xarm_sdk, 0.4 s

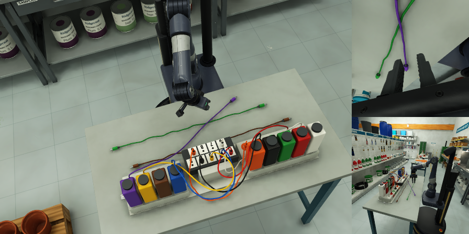R 337 7 112, -18 41 -90, -75 -65 -15, 24. Base. Camera 1222 -237 1443, -55 7 -83, 27 96 -10
arm.set_servo_cartesian([337.3, 7.4, 112.5, -170.6, 24.7, -45.1])
arm.set_gripper_position(187)
base.move(0.0, 0.0, 0.0)

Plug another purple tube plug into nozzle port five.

arm.set_servo_cartesian([308.3, 102.6, 91.3, -176.6, 40.2, -56.8])
